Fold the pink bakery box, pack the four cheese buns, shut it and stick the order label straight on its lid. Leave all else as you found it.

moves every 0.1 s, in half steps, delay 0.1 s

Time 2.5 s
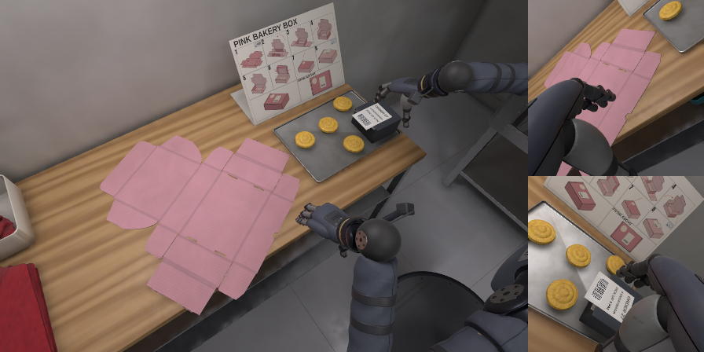C558 R593681416500600500446500584096t515488623i521606624m504606625r487607622l472604602e685650409 L535682322500600500555500416096t515512623i521394624m504394625r487393622l472396602e544677233

hold
R500496500 L500496500
R500486500e500486500 L500486500e500486500
R500472500e500470500 L500472500e500472500
R502458500e500460500 L502458500e500460500
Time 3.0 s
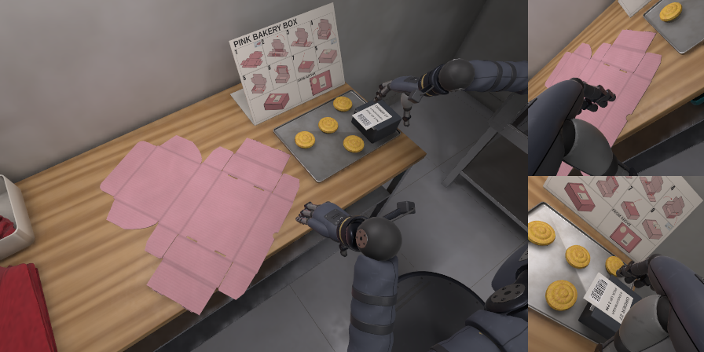C558 R593679416500600500446500584096t515488623i521606624m504606625r487607622l472604602e685649409 L535680322500600500555500416096t515512623i521394624m504394625r487393622l472396602e544675233

R502448500e500454500 L502450500e500446498
R502446500e500450500 L500446500e500444498
R500452500e500452500 L500450500e500450500
R500454500e500454500 L500454500e500454500
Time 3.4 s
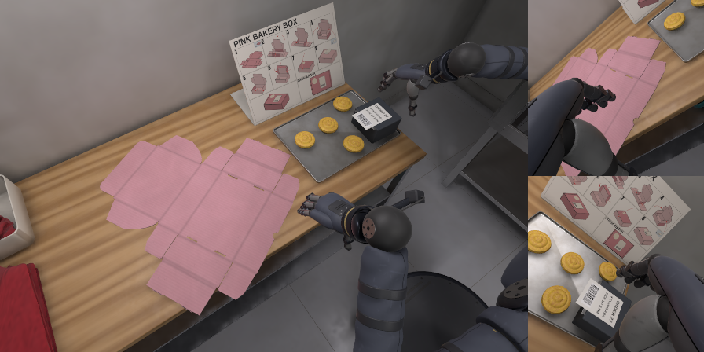C558 R593668416500600500446500584096t515488623i521606624m504606625r487607622l472604602e685639409 L535669322500600500555500416096t515512623i521394624m504394625r487393622l472396602e544664233

R500454500e500454500 L500454500e500454500
R500454500e500454500 L500454500e500454500
R500456500e500456500 L502454500e500456500
R500456500e500456500 L502456500e500458500
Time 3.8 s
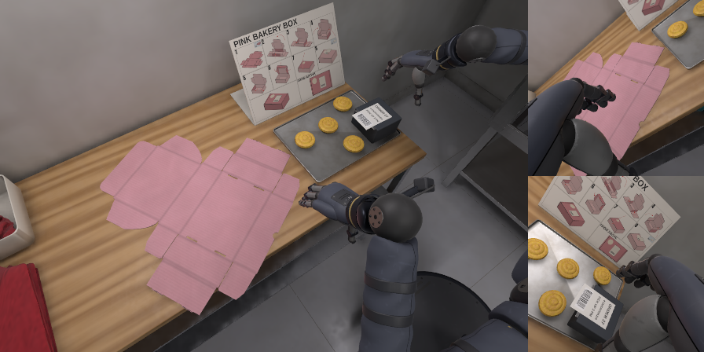C558 R593656416500600500446500584096t515488623i521606624m504606625r487607622l472604602e685627409 L535658322500600500555500416096t515512623i521394624m504394625r487393622l472396602e544651233

R500456500e500456500 L500456500e500458500
R500460500e500458500 L500460500e500462502
R502468500e502464502 L500468500e502474502
R502482500e502476502 L500482500e502486502
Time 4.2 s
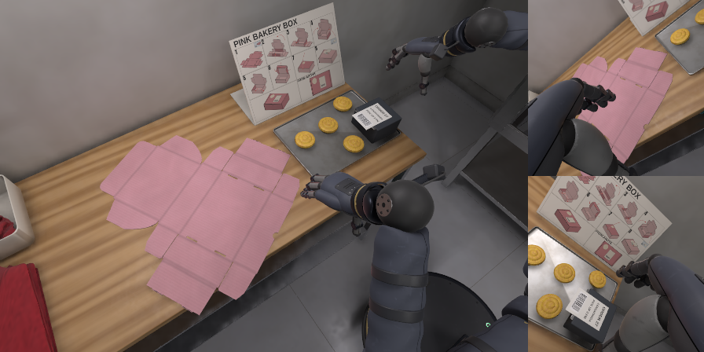C558 R593648416500600500446500584096t515488623i521606624m504606625r487607622l472604602e685618409 L535649322500600500555500416096t515512623i521394624m504394625r487393622l472396602e544644233

hold
hold
hold
hold
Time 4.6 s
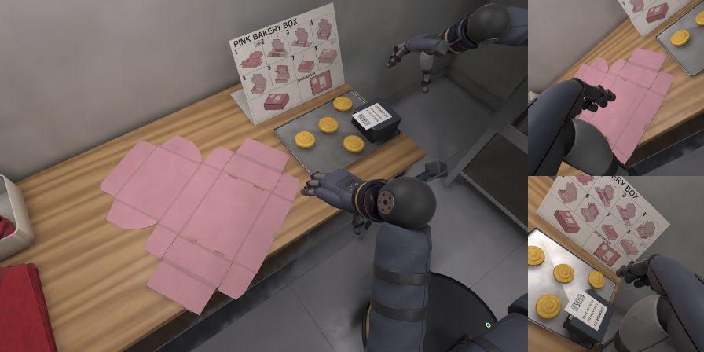C558 R593647416500600500446500584096t515488623i521606624m504606625r487607622l472604602e685617409 L535649322500600500555500416096t515512623i521394624m504394625r487393622l472396602e544643233

hold
R500498498
R498502494496500502500
R496510488488502508500
R493516480480502513500e516514506
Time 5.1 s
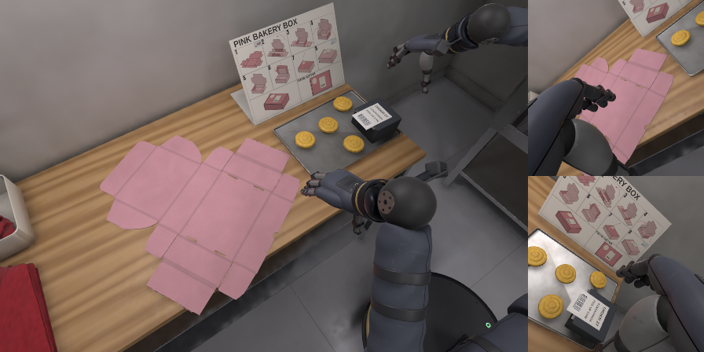C558 R593648414498600496446502584096t515488623i521606624m504606625r487607622l472604602e685618409 L535649322500600500555500416096t515512623i521394624m504394625r487393622l472396602e544643233

R491520468469504519500e516512506
R489522458459508523500e522520509
R490522448449512527500e528530511
R490516440439514528500e532534511
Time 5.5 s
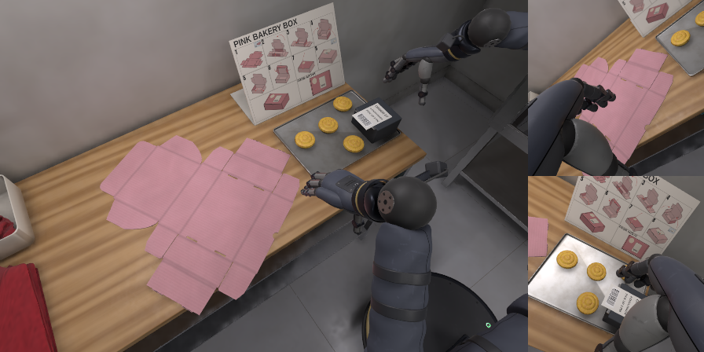C558 R590653404481593468449518584096t515488623i521606624m504606625r487607622l472604602e690622411 L535648322500600500555500416096t515512623i521394624m504394625r487393622l472396602e544643233

R492506436427518530500e540540511
R494494432417524532500e546540511
R500480432407530529500e552540510
R506464440397536525500e552548506
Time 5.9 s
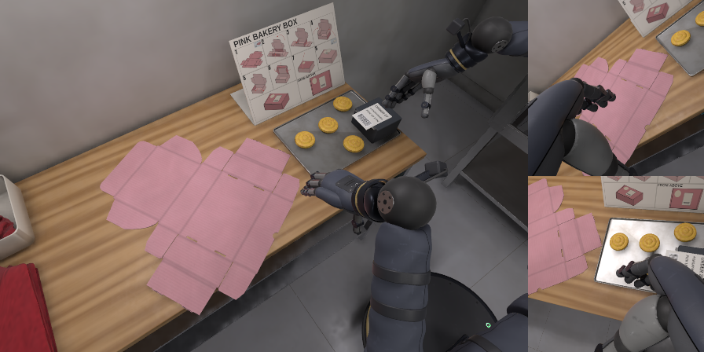C558 R587650388454553429455555570096t515488623i521606624m504606625r487607622l472604602e699631413 L535649322500600500555500416096t515512623i521394624m504394625r487393622l472396602e544643233

R511450456387538521500e560548504
R517438474377540516500e562546500
R524436499370542510500e566548496
R529434525364544506500e568544492
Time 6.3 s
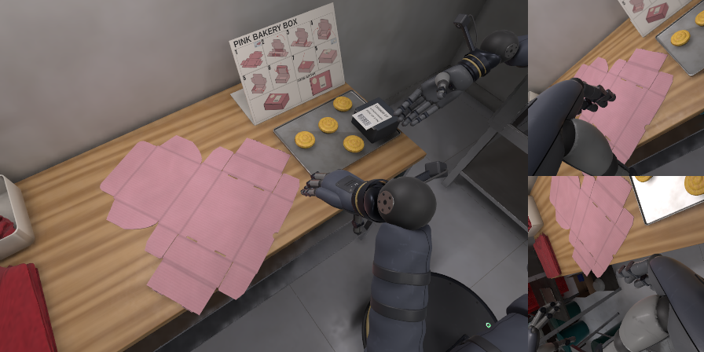C558 R589635382429479433460591514096t515488623i521606624m504606625r487607622l472604602e712641413 L535648322500600500555500416096t515512623i521394624m504394625r487393622l472396602e544643233

R537446547358542502500e570542488
R544462567354540498500
R550484585354538494500
R555508594354536494500
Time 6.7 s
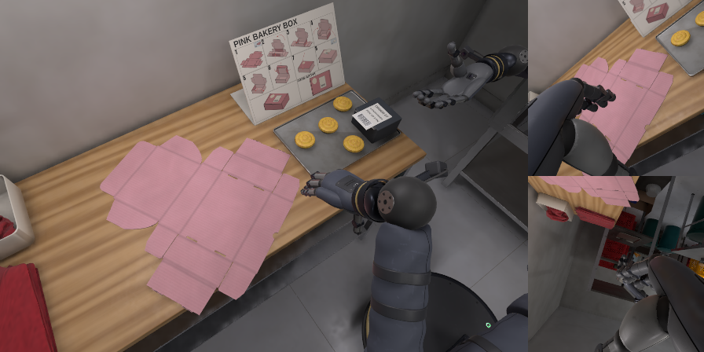C558 R598625399417445506454563438096t515488623i521606624m504606625r487607622l472604602e728648410 L535648322500600500555500416096t515512623i521394624m504394625r487393622l472396602e544643233

R561532594354536494500
R568556586356538494500
R572576574362538494500
R572590558370538494500
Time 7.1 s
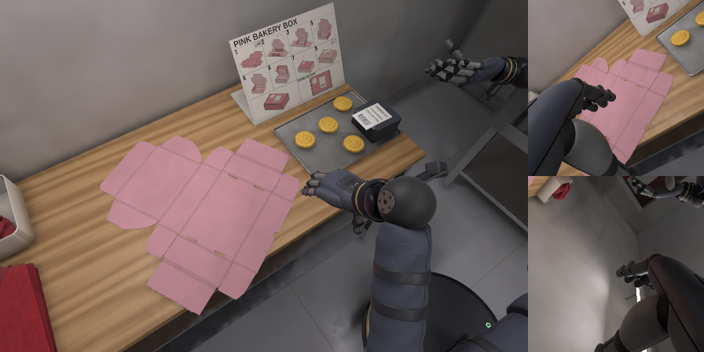C558 R610636418424485563437494423096t515488623i521606624m504606625r487607622l472604602e739652406 L535648322500600500555500416096t515512623i521394624m504394625r487393622l472396602e544643233

R575598542378538494500
R577602524386540495500
R576600506396542495500
R574594492406540493500e543488475
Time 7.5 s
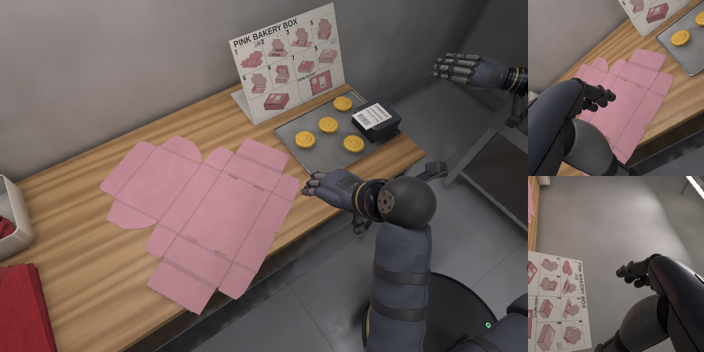C558 R627659426445550567419447474096t515488623i521606624m504606625r487607622l472604602e752653399 L535648322500600500555500416096t515512623i521394624m504394625r487393622l472396602e544643233

R570584484418538492500
R565574478428536490500
R559564474440534490500
R551550475452528491500
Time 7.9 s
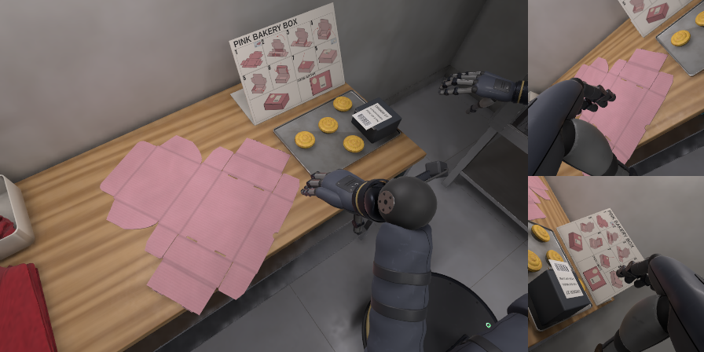C558 R643679421465585538417453529096t515488623i521606624m504606625r487607622l472604602e760651395 L535648322500600500555500416096t515512623i521394624m504394625r487393622l472396602e544643233

R541538477462522493500
R531528481472518493500
R518518487482512495500
R508508494
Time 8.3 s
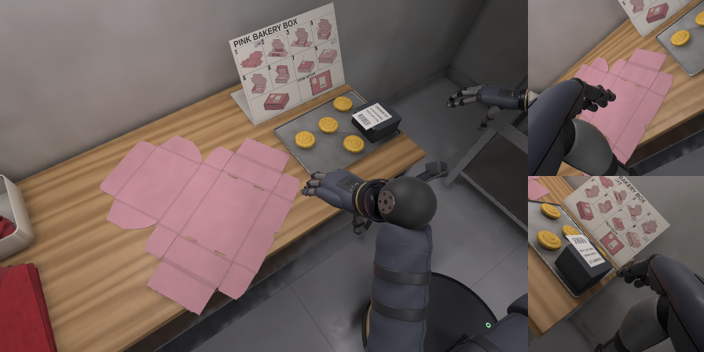C558 R652687416474595519422468554096t515488623i521606624m504606625r487607622l472604602e764648392 L535648322500600500555500416096t515512623i521394624m504394625r487393622l472396602e544643233

hold
R500498500500500500500
hold
hold
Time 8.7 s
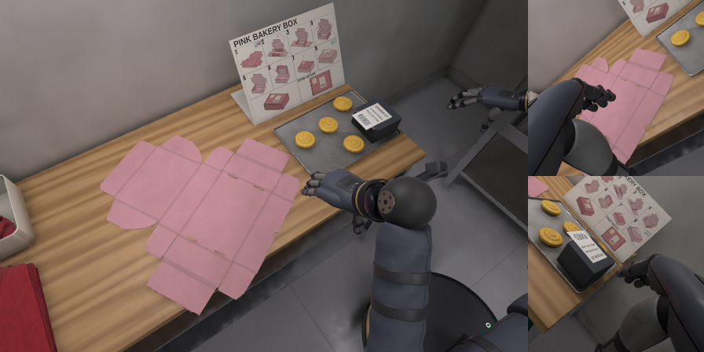C558 R652687415474595518422469555096t515488623i521606624m504606625r487607622l472604602e765648392 L535648322500600500555500416096t515512623i521394624m504394625r487393622l472396602e544643233

R500500500 L500504502
L502518514502502500500
L503544532504506502500e502534510
L508572552508510504500e503558522
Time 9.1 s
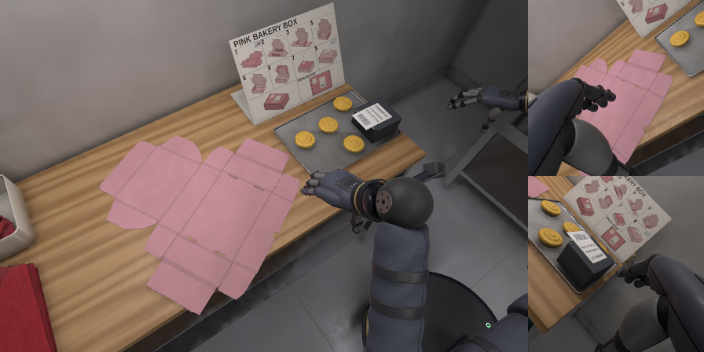C558 R652687415474595518422469554096t515488623i521606624m504606625r487607622l472604602e765648392 L535653325500600501553501415096t515512623i521394624m504394625r487393622l472396602e544646234

L522596573512516506500e509576526
L542606585516522508500e515584530
L565604590520526511500
L586592587524530511500
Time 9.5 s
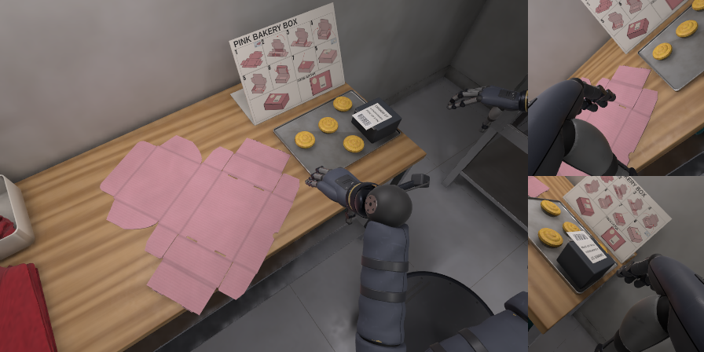C558 R652687415475595518422469554096t515488623i521606624m504606625r487607622l472604602e765648392 L543675342495599512539513409096t515512623i521394624m504394625r487393622l472396602e547663241

L596572577524530509500e531576529
L592552563522526507500e529560525
L575532544518520505500e523544519
L545516523512512502500e516526510
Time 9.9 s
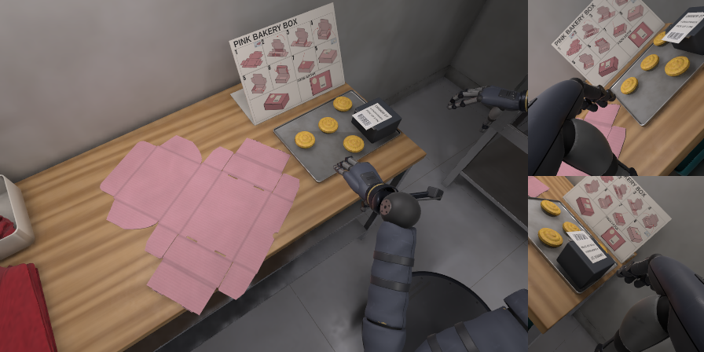C558 R652687415474595518422469554096t515488623i521606624m504606625r487607622l472604602e765648392 L560686356493596527522528406096t515512623i521394624m504394625r487393622l472396602e552674246

L518504509
hold
L498500500
hold
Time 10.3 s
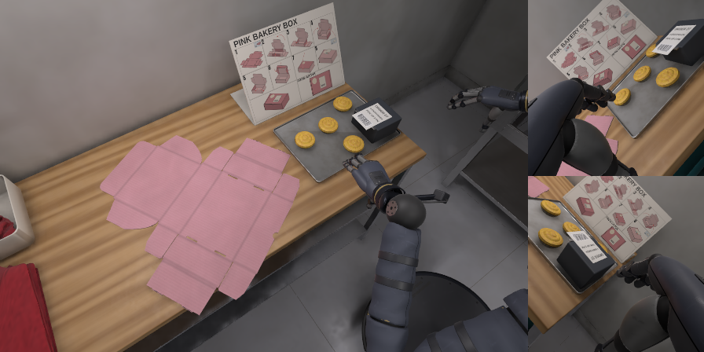C558 R652687415474595518422469554096t515488623i521606624m504606625r487607622l472604602e765648392 L564687358494595530518531407096t515512623i521394624m504394625r487393622l472396602e554678247

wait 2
B500500502
B500500508
B500500517
B500500525
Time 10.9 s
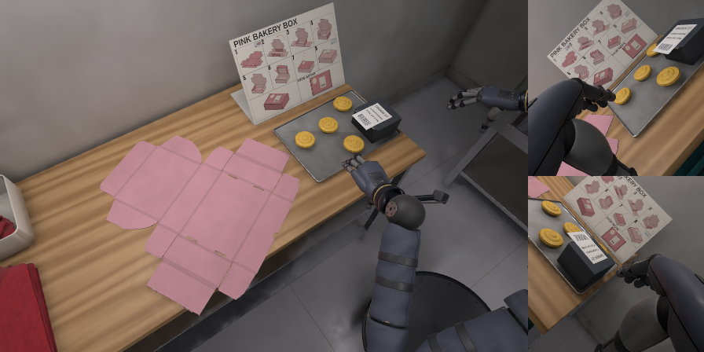C558 R650687415474595518421469553096t515488623i521606624m504606625r487607622l472604602e762648394 L563687357493595530520531407096t515512623i521394624m504394625r487393622l472396602e555678245

R498500500 L498500498 B500500533
B500500540
R498500498 L500500498 B500500547
B500500553
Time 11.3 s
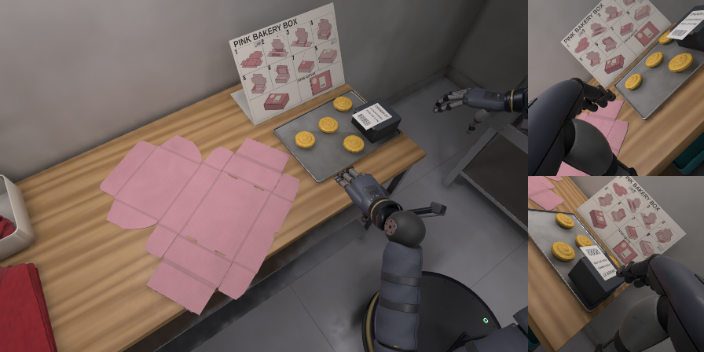C558 R637687412472595515416469545096t515488623i521606624m504606625r487607622l472604602e749648403 L556687344490595529529531410096t515512623i521394624m504394625r487393622l472396602e561678231

B500500560
R498500500 B500500565
L498500498 B500500570
B500500574
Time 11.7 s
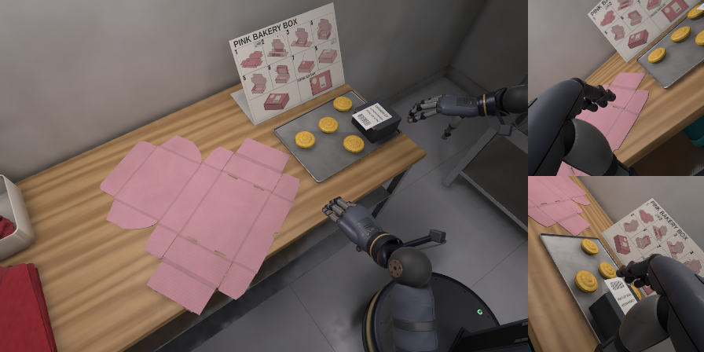C558 R614687403470595510409469529096t515488623i521606624m504606625r487607622l472604602e725649416 L547687322485595527545531417096t515512623i521394624m504394625r487393622l472396602e573677210

R500498498 L500500498 B500500578
B500500580
B500500582
B500500584
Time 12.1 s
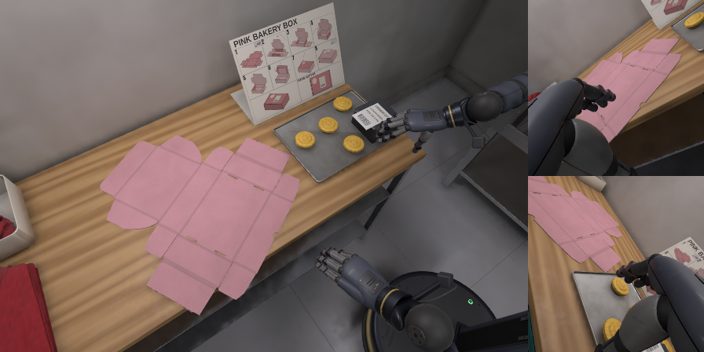C558 R588687386469595502405469507096t515488623i521606624m504606625r487607622l472604602e692649424 L543687291479595523564531430096t515512623i521394624m504394625r487393622l472396602e595677188

R500500500 B500500584
B500500583
B500500582
B500500580
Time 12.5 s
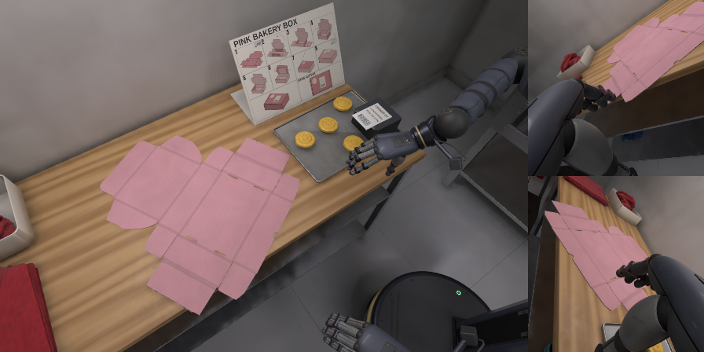C558 R568687364469595495406469486096t515488623i521606624m504606625r487607622l472604602e666649425 L545687262475595518578531445096t515512623i521394624m504394625r487393622l472396602e614677175

B500500577
B500500573
B500500569
B500500563
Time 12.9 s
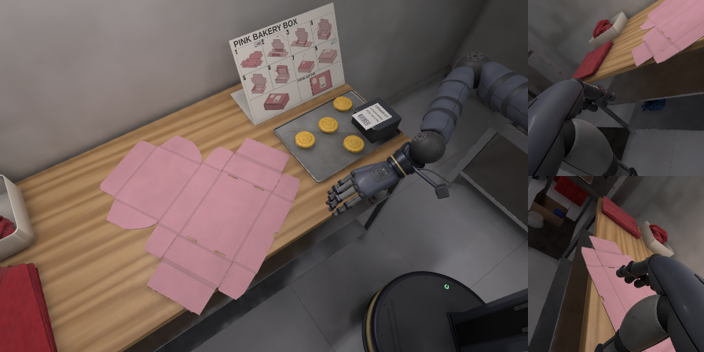C558 R552687335471595488413469462096t515488623i521606624m504606625r487607622l472604602e627649417 L555687229471595511589531467096t515512623i521394624m504394625r487393622l472396602e648677163

B500500558
L500500502 B500500551
R502500502 B500500545
B500500537
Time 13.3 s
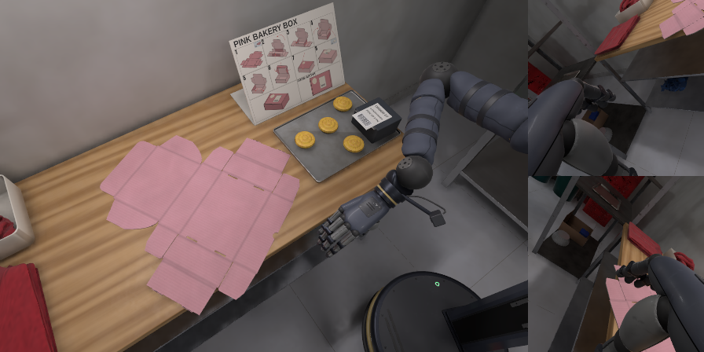C558 R545687313474595483421469448096t515488623i521606624m504606625r487607622l472604602e607649408 L567687211469595506593531483096t515512623i521394624m504394625r487393622l472396602e668678160

R500500502 B500500530
L500498502 B500500522
R500500502 B500500514
R500500504 L498500502 B500500506
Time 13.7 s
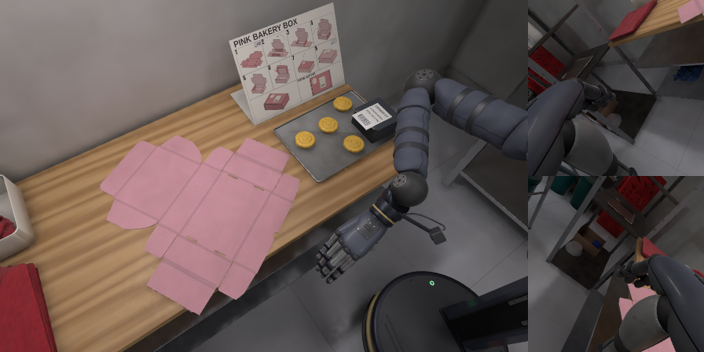C558 R544687303475595481425469441096t515488623i521606624m504606625r487607622l472604602e598648403 L573687202469595503595531491096t515512623i521394624m504394625r487393622l472396602e677678160

B503500501
B510500500
B519500500
R494502498500500498500 B527500500
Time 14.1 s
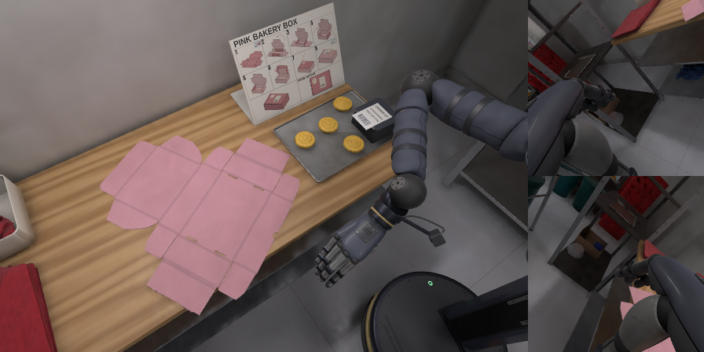C558 R543687302475595481426468441096t515488623i521606624m504606625r487607622l472604602e597648403 L573687201469595503595531491096t515512623i521394624m504394625r487393622l472396602e675678160

B534500499
B541500500
B547500500
B553500500
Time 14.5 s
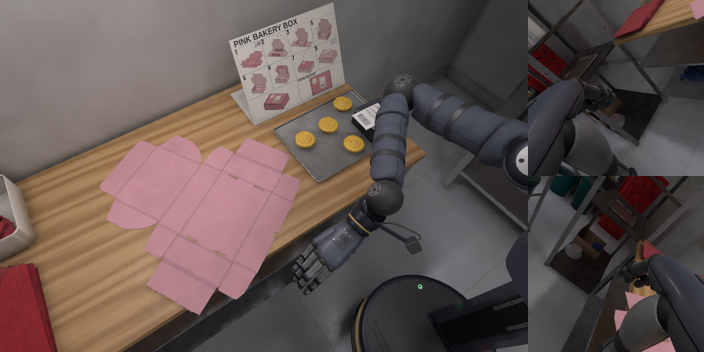C558 R526687297476595480426469441096t515488623i521606624m504606625r487607622l472604602e578648397 L556687196469595503595531491096t515512623i521394624m504394625r487393622l472396602e657678155

R498502498 B558500500
B562500500
B566500500
B569500500
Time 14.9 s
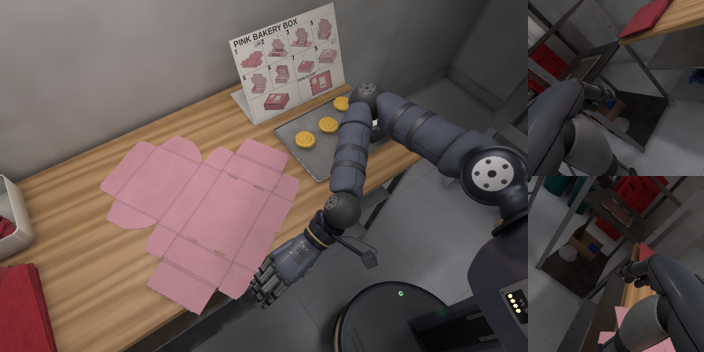C558 R501687290476595481426469441096t515488623i521606624m504606625r487607622l472604602e552648390 L531687189469595503595531491096t515512623i521394624m504394625r487393622l472396602e631678147

B571500501
B571500501
B571500501
B571500500
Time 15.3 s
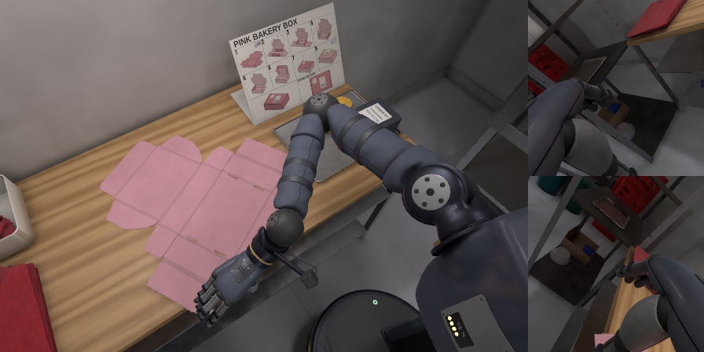C558 R472687281476595481426469441096t515488623i521606624m504606625r487607622l472604602e523648381 L502687180469595503595531491096t515512623i521394624m504394625r487393622l472396602e602678138

B569500500
B566500500
B562500500
B558500500
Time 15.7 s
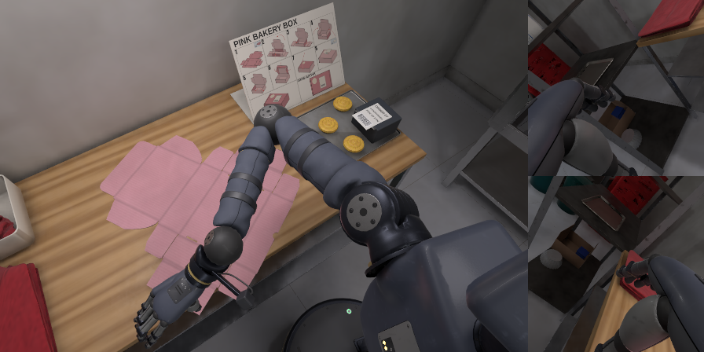C558 R443687272476595481426469441096t515488623i521606624m504606625r487607622l472604602e495648373 L473687171469595503595531491096t515512623i521394624m504394625r487393622l472396602e574678130

B553500501
B547500501
B541500500
B534500500
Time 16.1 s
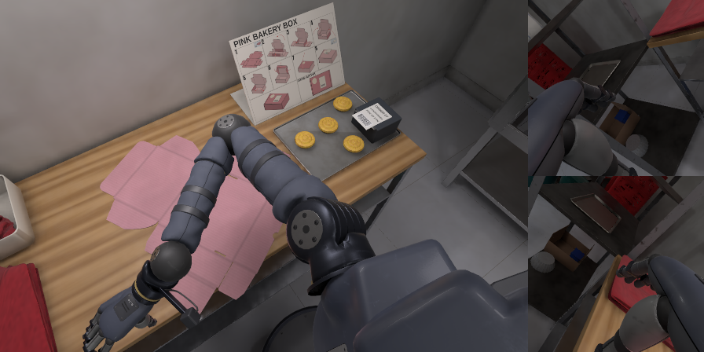C558 R422688266476595481426469441096t515488623i521606624m504606625r487607622l472604602e475648366 L452688165469595503595531491096t515512623i521394624m504394625r487393622l472396602e554678124

B526500500
B518500500
B510500500
B504500499
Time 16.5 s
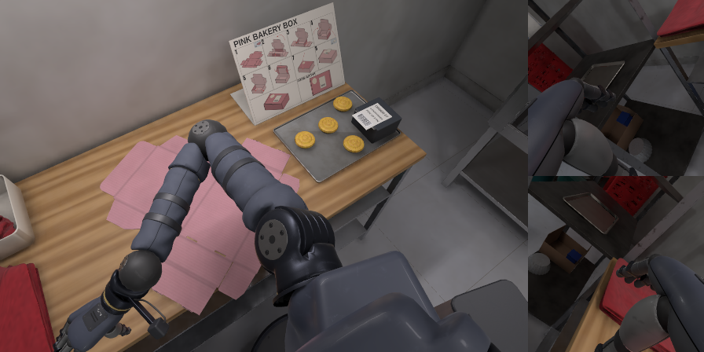C558 R413688263476595481426469441096t515488623i521606624m504606625r487607622l472604602e467648364 L443688162469595503595531491096t515512623i521394624m504394625r487393622l472396602e547678122

B500500494
B500500486
B500500478
R498500502 L498500502 B500500470
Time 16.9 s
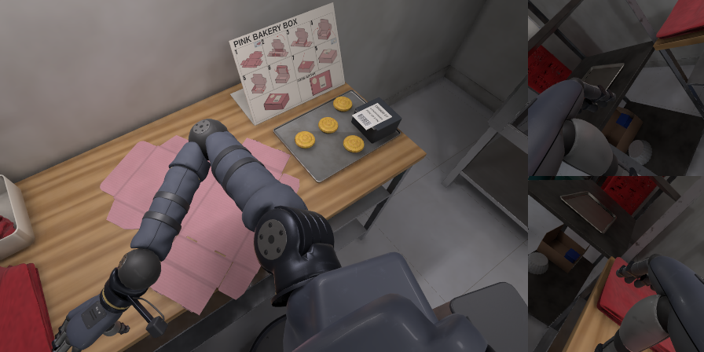C558 R413687265476595481425469442096t515488623i521606624m504606625r487607622l472604602e468648365 L441687164469595503594531490096t515512623i521394624m504394625r487393622l472396602e544678121

B500500462
B500500455
R502500502 L500498502 B500500449
B500500443
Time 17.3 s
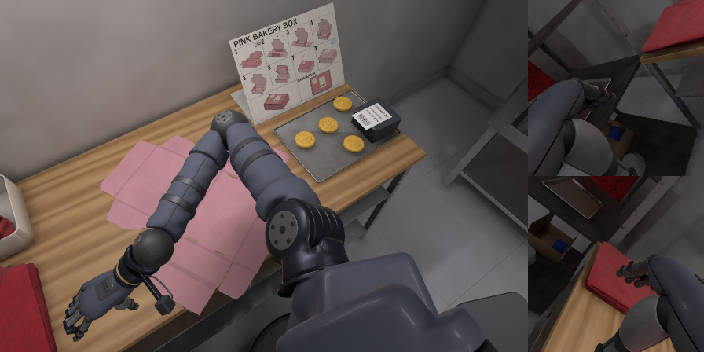C558 R416687281473595484418469452096t515488623i521606624m504606625r487607622l472604602e487648375 L431687177470595507592531478096t515512623i521394624m504394625r487393622l472396602e525678123

B500500437
R500500502 L500500502 B500500432
B500500428
L502500502500502500500 B500500424
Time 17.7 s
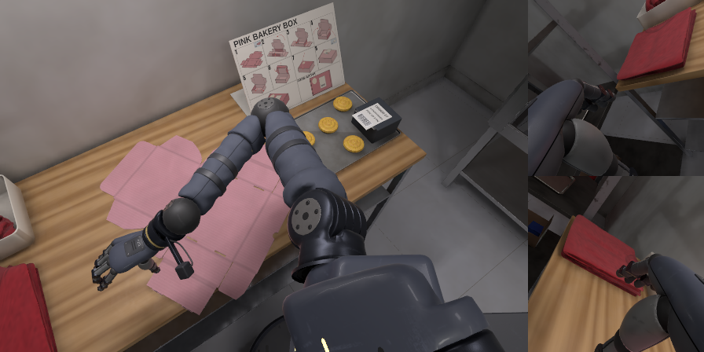C558 R425687306471595490410469469096t515488623i521606624m504606625r487607622l472604602e514648384 L419687201472595513586531460096t515512623i521394624m504394625r487393622l472396602e500678129

B500500421
L500500500 B500500419
B500500417
R502500500 B500500416
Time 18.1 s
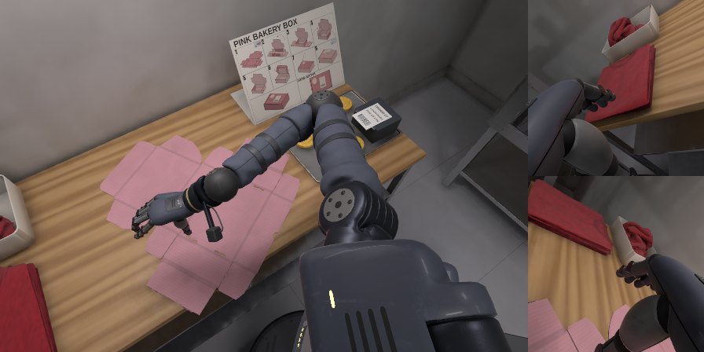C558 R442687332469595497405469491096t515488623i521606624m504606625r487607622l472604602e548648386 L412687231476595519574531440096t515512623i521394624m504394625r487393622l472396602e472678142

B500500416
B500500417
B500500419
B500500422
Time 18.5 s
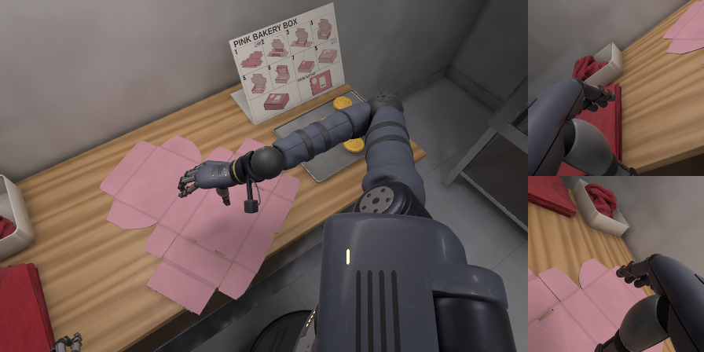C558 R467687354469595505406469515096t515488623i521606624m504606625r487607622l472604602e582648380 L412687264481595525557531424096t515512623i521394624m504394625r487393622l472396602e449678163

B500500425
B500500428
B500500433
B500500438
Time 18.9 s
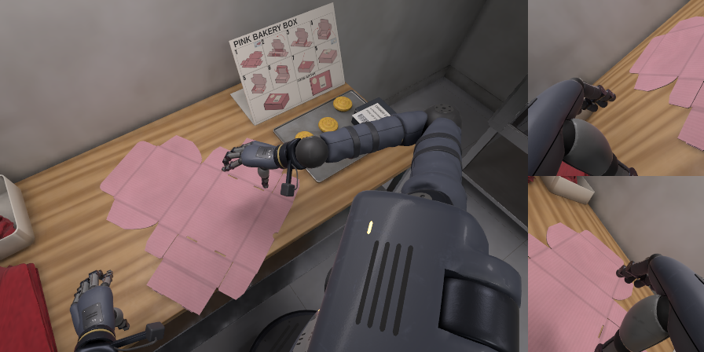C558 R493687368471595511412469536096t515488623i521606624m504606625r487607622l472604602e610648369 L419687293487595528538531413096t515512623i521394624m504394625r487393622l472396602e433678185

B500500444
R498500500 L498500498 B500500451
B500500458
B500500465
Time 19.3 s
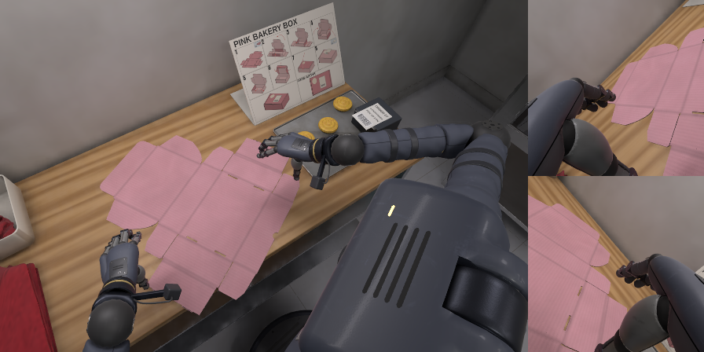C558 R513687375473595516419469549096t515488623i521606624m504606625r487607622l472604602e628648357 L428687312492595530524531408096t515512623i521394624m504394625r487393622l472396602e425678202

R498498498 B500500472
L500500498 B500500480
L498500498500498500500 B500500487
R498500500 L498500498
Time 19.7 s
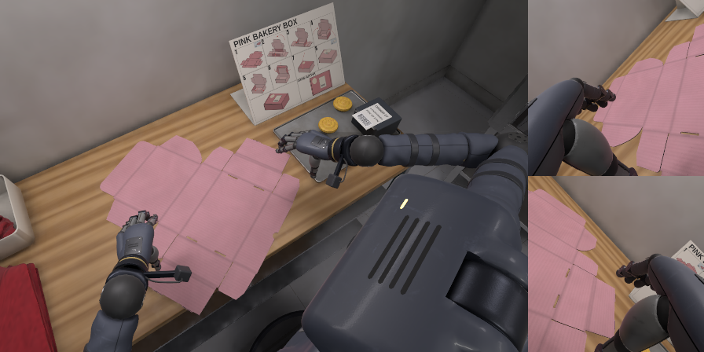C558 R522687376475595518423469556096t515488623i521606624m504606625r487607622l472604602e635648351 L434687320494595530517531406096t515512623i521394624m504394625r487393622l472396602e422678210

hold
hold
hold
hold
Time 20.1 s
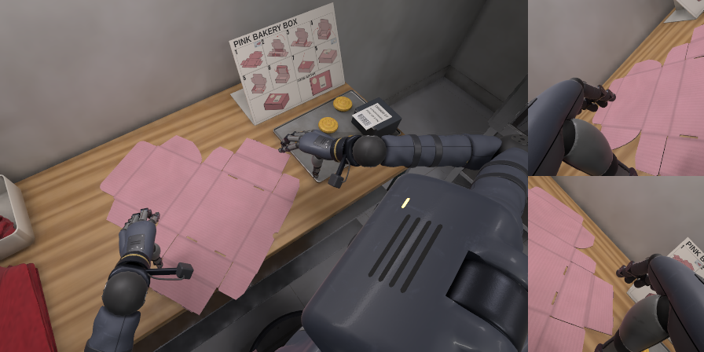C558 R523687377475595518423469556096t515488623i521606624m504606625r487607622l472604602e635648351 L434687321494595530517531406096t515512623i521394624m504394625r487393622l472396602e422678210

R471508531498496496500 L498508492496488498500
R442516564496490494500 L494516486494476496500
R430522578494488492500 L490522486492472496500
R430520580496488492500 L490522484490472496500
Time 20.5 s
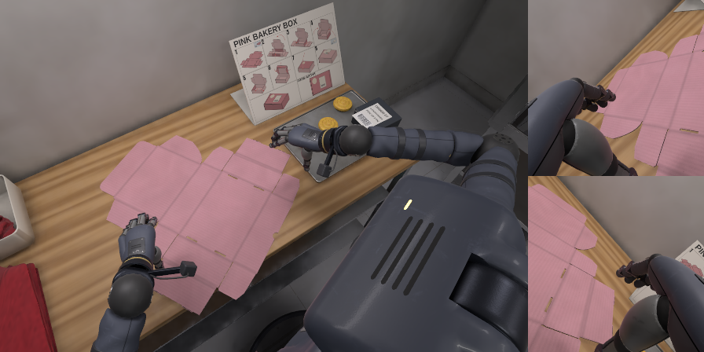C558 R513690387478597514419474552096t515488623i521606624m504606625r487607622l472604602e624654358 L433690318493596526530527409096t515512623i521394624m504394625r487393622l472396602e424681211

R432518576496488492500 L493520482490470496500
R434518576496488492500 L495518482492470498500
R432520576496488492500 L494518484492472498500
R430520578496488494500e405496531 L492520484490472496500
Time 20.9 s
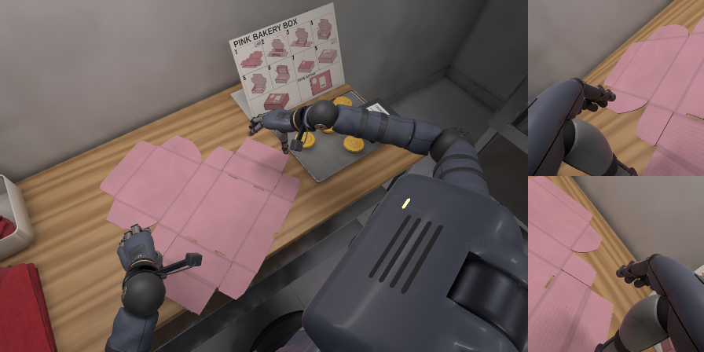C558 R499695404483598509413481545096t515488623i521606624m504606625r487607622l472604602e604657366 L431695314490598518550520416096t515512623i521394624m504394625r487393622l472396602e428686214

R432520578496488494500e401494525 L490520484490472496500
R438518572498490494500 L492518484492474496500
R461512543500494496500 L496512490494484498500
hold
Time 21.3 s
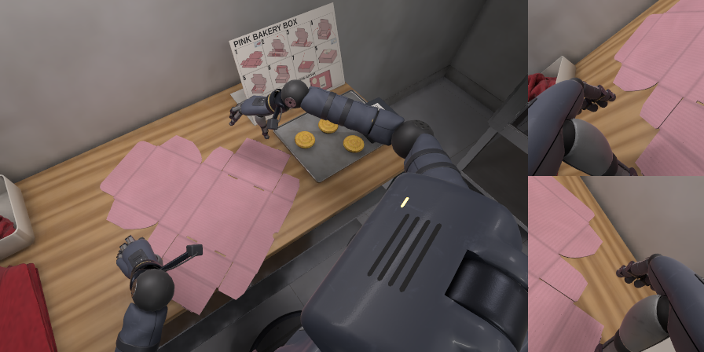C558 R486698417487599505409486539096t515488623i521606624m504606625r487607622l472604602e585656370 L429698311491599511565514425096t515512623i521394624m504394625r487393622l472396602e430689217

R502500502
hold
hold
hold
